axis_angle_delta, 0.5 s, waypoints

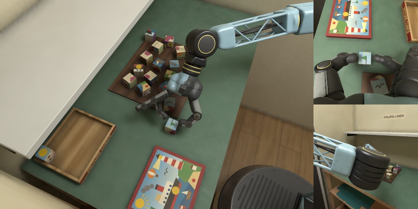R 635 124 60, -10 67 -74, 98 17 3, 40, tips 0 -33 157, 30 121 160, 0 30 160, -30 121 160. Camera 482 459 738, 29 -45 -84, -83 -56 1

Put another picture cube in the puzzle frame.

position: 0.0 0.0 0.0; rotation: 0.96 0.28 -0.05 2.3; gripper: 3.9; thumb: 0.0 0.0 0.0; index: 0.0 0.3 -0.3; middle: 0.0 0.0 0.0; ring: 0.0 0.3 -0.3
